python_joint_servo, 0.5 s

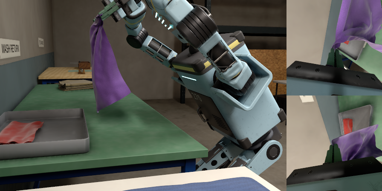R joints 155 18 -67 82 70 -96 -33, 595 -63 454, 80 12 -59, -59 -1 -81, 2. L joints 159 31 -72 89 -104 94 -34, 587 148 458, 81 -8 -59, -59 -2 -81, 3. Torso joints 287. Base. Camera 681 1213 339, -22 -96 -17, -97 23 1
right.servo_j([2.707, 0.314, -1.166, 1.438, 1.213, -1.671, -0.568])
right.gripper.move(0.002)
left.servo_j([2.775, 0.535, -1.253, 1.557, -1.824, 1.637, -0.588])
left.gripper.move(0.003)
torso.move(0.287)
base.move(0.000, 0.000, 0.000)

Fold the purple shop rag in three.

right.servo_j([2.731, 0.300, -1.187, 1.418, 1.129, -1.617, -0.574])
left.servo_j([2.747, 0.525, -1.194, 1.544, -1.935, 1.612, -0.634])
left.gripper.move(0.002)
